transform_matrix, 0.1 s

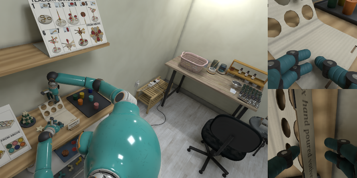R 571 -400 887, 16 -9 -98, 87 -46 19, 38, tips 0 -28 145, 12 27 147, -12 27 147. L 469 -257 823, 22 -85 -49, -97 -24 -1, 4, tips 0 12 145, 12 -11 147, -12 -7 145. Base. Camera -23 463 1807, 2 -80 -60, -97 -16 17
right matrix: 0.468 0.869 0.160 0.571 0.884 -0.459 -0.093 -0.400 -0.007 0.185 -0.983 0.887; gripper: 0.038; thumb: 0.000 -0.028 0.145; index: 0.012 0.027 0.147; middle: -0.012 0.027 0.147
left matrix: 0.112 -0.970 0.217 0.469 -0.474 -0.244 -0.846 -0.257 0.873 -0.008 -0.487 0.823; gripper: 0.004; thumb: 0.000 0.012 0.145; index: 0.012 -0.011 0.147; middle: -0.012 -0.007 0.145
base: 0.000 0.000 0.000

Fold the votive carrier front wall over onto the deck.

right matrix: 0.468 0.872 0.142 0.575 0.884 -0.460 -0.088 -0.410 -0.012 0.166 -0.986 0.876; index: 0.012 0.027 0.146
left matrix: 0.118 -0.969 0.216 0.480 -0.483 -0.246 -0.840 -0.268 0.867 -0.005 -0.498 0.814; gripper: 0.010; thumb: 0.000 0.012 0.146; middle: -0.012 -0.021 0.150
